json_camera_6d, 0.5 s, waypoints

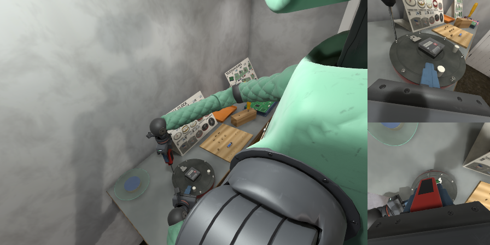R -84 184 933, 16 78 60, 22 -62 75, 42. L 30 354 919, 26 -26 93, 96 1 -27, 0. Base. Camera 888, -16 -78 -60
{"right": {"position": [-0.084, 0.184, 0.933], "rotation": [-0.964, -0.013, 0.267, 0.217, -0.620, 0.754], "gripper": 0.042}, "left": {"position": [0.030, 0.354, 0.919], "rotation": [-0.059, -0.966, -0.252, 0.964, 0.011, -0.266], "gripper": 0.000}, "base": [0.000, 0.000, 0.000]}

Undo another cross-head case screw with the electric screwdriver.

{"right": {"position": [-0.083, 0.187, 0.935], "rotation": [-0.965, -0.013, 0.263, 0.214, -0.623, 0.752], "gripper": 0.032}, "left": {"position": [0.032, 0.362, 0.924], "rotation": [-0.054, -0.973, -0.226, 0.963, 0.009, -0.270], "gripper": 0.000}, "base": [0.000, 0.000, -0.001]}
